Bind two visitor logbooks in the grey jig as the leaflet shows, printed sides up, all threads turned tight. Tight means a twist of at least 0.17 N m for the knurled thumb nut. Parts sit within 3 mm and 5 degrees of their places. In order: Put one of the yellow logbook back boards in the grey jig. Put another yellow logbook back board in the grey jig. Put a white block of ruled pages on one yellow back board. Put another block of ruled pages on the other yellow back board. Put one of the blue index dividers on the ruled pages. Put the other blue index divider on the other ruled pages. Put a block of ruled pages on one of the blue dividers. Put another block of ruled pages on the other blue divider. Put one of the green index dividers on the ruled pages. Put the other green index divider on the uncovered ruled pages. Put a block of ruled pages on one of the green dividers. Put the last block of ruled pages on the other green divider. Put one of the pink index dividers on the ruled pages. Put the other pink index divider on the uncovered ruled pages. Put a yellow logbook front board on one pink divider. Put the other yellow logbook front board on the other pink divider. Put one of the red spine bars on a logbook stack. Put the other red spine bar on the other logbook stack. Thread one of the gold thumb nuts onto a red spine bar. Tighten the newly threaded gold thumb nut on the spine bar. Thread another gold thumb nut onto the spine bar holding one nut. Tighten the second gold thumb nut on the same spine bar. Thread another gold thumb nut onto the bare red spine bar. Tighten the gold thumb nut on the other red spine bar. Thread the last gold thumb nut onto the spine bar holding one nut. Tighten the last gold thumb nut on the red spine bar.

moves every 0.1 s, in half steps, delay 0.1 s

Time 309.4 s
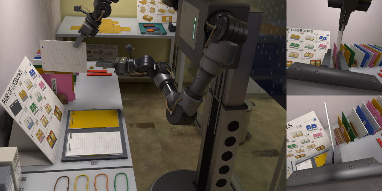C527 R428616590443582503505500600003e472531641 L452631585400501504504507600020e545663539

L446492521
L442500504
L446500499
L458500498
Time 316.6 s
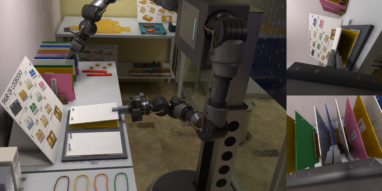C527 R401657649443582492487500599001e470567700 L473678557401508486508600501002e577669518

L500516500500500500500
L500518500
L502514500
L502508500
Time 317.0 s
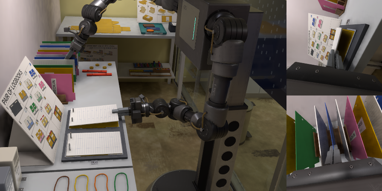C527 R401657649443582492487500599001e470567700 L473682557401508486508600501002e577670519

hold
hold
hold
hold
R502482500 L500500500500500502512
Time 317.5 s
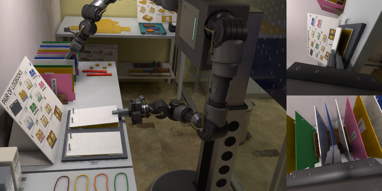C527 R401657649443582492487500599001e470567700 L473682557401508486508600501002e577669519

R500460500 L504500500
R500432498e508454503 L530498503
R500412500 L559496508
R502398498 L565482510
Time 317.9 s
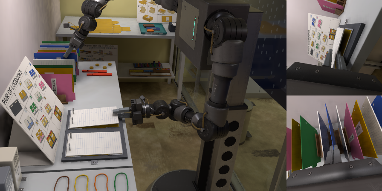C527 R401647649443582492487500599001e472559701 L477682558401508486508600501014e582670518

R502394500 L555460509e555496507
R500398500 L527434509502500500500e537498512
R498400500 L505418514506500501500
R501408494 L489432515518500502500
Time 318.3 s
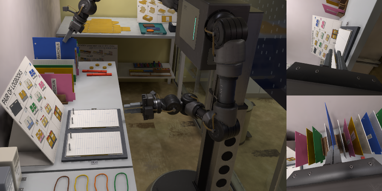C527 R402624649443582492487500599001e476547702 L486671560401508486508600503014e589670521

R506420481 L481454516530502503500
R518448456500504500500e499458464 L476466518537502505500
R530478431500508500500 L474468521539502504503
R536498414502508500500 L470468523539502504500
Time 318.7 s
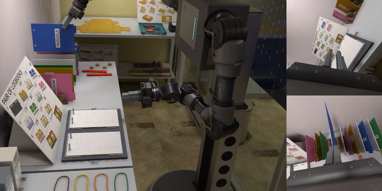C527 R406610641443582493490501599001e476539696 L482660565401509489505596528014e585670525

R540508410502508500500 L468470523536502503500
R541512406500508500500 L466470525538504502500
R541510408500508500500e481484407 L468468527538504502500e464498518
R543510407500508500500e484484401 L470468525538502502500
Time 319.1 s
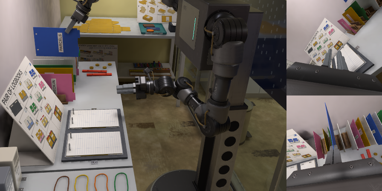C527 R413612624443582497495500600001e471536678 L475655569401509493504586550017e578670530

R541510408500508500500e488488401 L470468523537502505500
R541510406500508500500e498482392 L468468525537502505500
R541510408500508500500e509476387 L468468525536502503503
R541508408500508500500e511486388 L470468525538504502500
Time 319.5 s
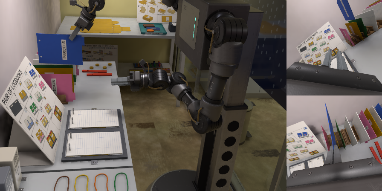C527 R423615602442582501502500600001e470532655 L468647575400508497503567574017e571670535

R540508414500506500500e516490398 L470466525538504502500
R525506445500504500500e514492434 L468468525538502502500
Re508494475 L468468525537502505500
R500500502 L468468527537502505500
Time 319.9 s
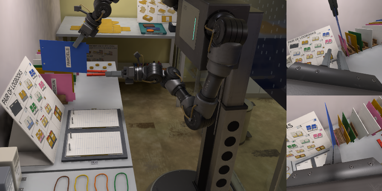C527 R428616589443582503505500600001e473530640 L462641579400506500503546589020e564668540

L469466529536502503500
L470466525536504503500e462490518
L472470521536504503500e446486499
L483482512522502502500e446486483
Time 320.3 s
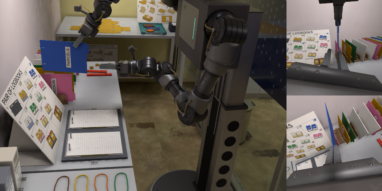C527 R428616590443582503505500600001e473530640 L455634585400503504504521598020e556666543

Le458488478
L498498502502500500503e464490477
L489486509514500501500e467490493
L476476518526502502500e460484504
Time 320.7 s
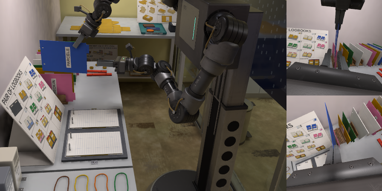C527 R428616590443582503505500600001e473530640 L453632587400502504504512599023e548664539

L457480516522502502500e454480502
L445492509e453480496
L442500504
L446500501
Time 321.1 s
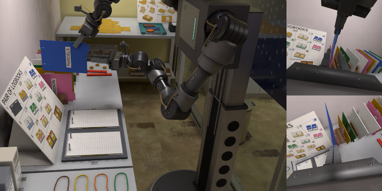C527 R428616590443582503505500600001e473530640 L442629590400500505505500600023e538659540

L458500502
L472500501
L486500501
hold
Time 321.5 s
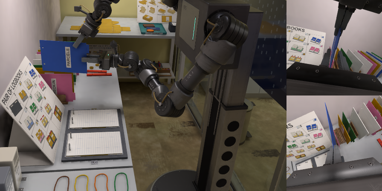C527 R428616590443582503505500600001e473530640 L435629590400500505505500600023e534657539

hold
L502498500500500500477
hold
hold
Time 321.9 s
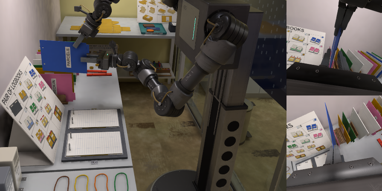C527 R428616590443582503505500600001e473530640 L435629590400500505505500600010e534657540

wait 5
L500500500
hold
hold
R500498500500500500519
hold
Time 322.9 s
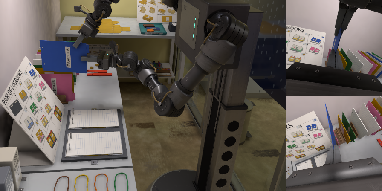C527 R428616590443582503505500600001e473530640 L435629590400500505505500600000e534657539

hold
hold
hold
hold
R506492499
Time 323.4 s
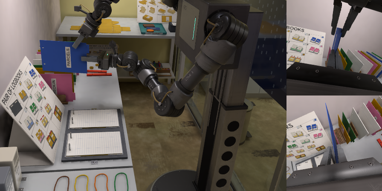C527 R428616590443582503505500600020e473530640 L435629590400500505505500600000e534657539

R518476498
R528462497e526456498 L507502491494500501500
R532454499e536446495 L522506474480500498500
R528462499 L532512459468498497500
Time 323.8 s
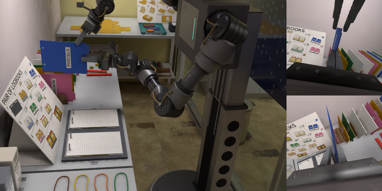C527 R433609590442582503505500600020e477523640 L437630588400501505505507600000e535658537

L534514453464498497500
R496498518 L530516453464498497500e514508458
R480506562500498500500 L528516455463498495500
R471508597500496500500 L528516455464496497500
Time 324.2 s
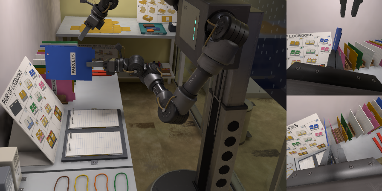C527 R433607595442582503504500600020e478521646 L444633577400505503505533594000e539660528

R470508611498494498500 L530514459464496497500
R470506611498494500500 L532514459464498497500
R472506605500494500500 L534514455466498497500e538516476
R472508603502496500500 L531514451466496497500e546518481
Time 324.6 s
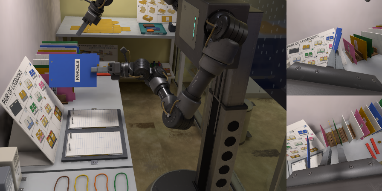C527 R427609618443582500500500600020e476524671 L451636568400507500504557582000e545663522

R470508603500496500500 L529516451464496497500e540512478
R470506607500496500500 L530516453464498497500e538510472
R470508609500494500500e523542612 L528518455464498497500e548512477
R470508607500494500500e526548608 L531524449466498497500e555512471
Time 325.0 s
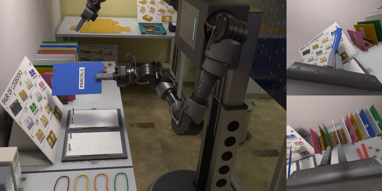C527 R420610641443582498496500600020e480530695 L457640558401509496505576564000e554665517

R470508607500496500500e530556604 L538534432466498497500e559504442
R472506603500496500500e533560595 L543542420468498497500e558494418
R472506603500496502500e538552585 L542550414468496497500e557484408
R470508605500494502500e543542572 L540554414466498497500e555478408
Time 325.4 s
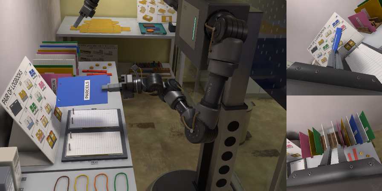C527 R414612663443582496493500600020e487542715 L466649542401510492506590543000e567664501

R470508605500494500500e542538560 L538552418466498497500e554474412
R472510603500496500500e535548553 L540552418468498497500e552468419
R475516593500496500500e528546543 L538552418468498499500e551464425
R478528582502496500500 L538554416468498497500e548462433
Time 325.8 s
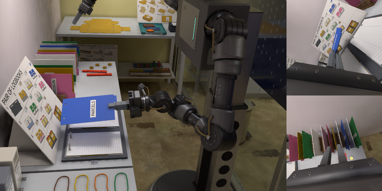C527 R407615687443582493488501599020e495551727 L475661522401509488507598517000e578658483

R480540568500496502500 L536554418468498497500e541464442
R485560552 L530550435472498499500e530472461
R491582535 L516542462
R494598519 L507530487
